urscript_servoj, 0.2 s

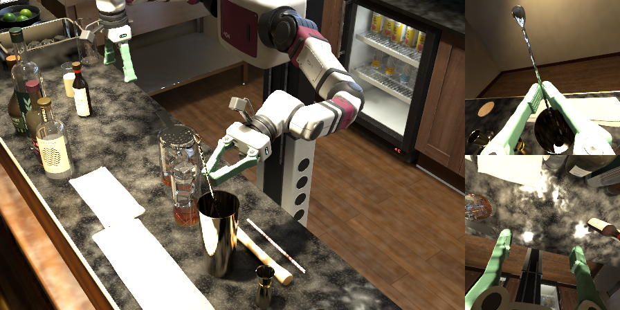R joints 108 0 14 -156 115 -152, 518 54 239, 0 0 -100, 0 -100 0, 100. L joints 25 78 66 -101 31 -8, 585 564 258, 95 20 -22, 21 -98 0, 1. Torso joints 879. Camera 1030 1240 904, -47 -65 -59, -81 59 0
servoj([1.8894, 0.0053, 0.2499, -2.7215, 2.0030, -2.6564]) # right
rq_move(0) # right
servoj([0.4390, 1.3653, 1.1601, -1.7551, 0.5410, -0.1474]) # left
rq_move(251) # left
set_torso([0.879])

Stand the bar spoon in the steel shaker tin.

servoj([1.8865, 0.0047, 0.2572, -2.7222, 2.0067, -2.6541]) # right
servoj([0.3739, 1.3237, 1.1666, -1.7464, 0.4711, -0.1757]) # left
rq_move(255) # left
